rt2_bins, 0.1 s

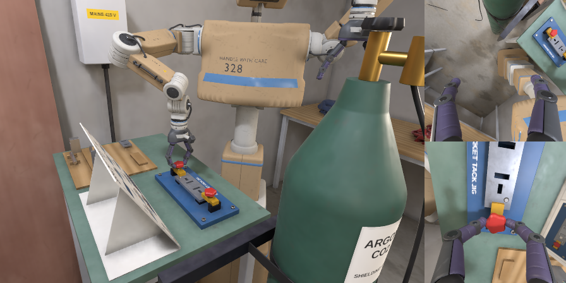R 253 -231 84, 0 0 -100, 77 -63 0, 31, tips 0 -23 146, 0 25 146. L 295 286 454, 0 0 -100, 0 -100 0, 126, tips 0 75 146, 0 -74 147. Base. Camera 1123 41 560, -91 -15 -39, -18 98 4

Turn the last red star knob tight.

0 128 128 128 128 128 83 222 128 128 128 128 128 128 128 128 128 128 128 128 0 128 128 128 128 128 128 128 128 128
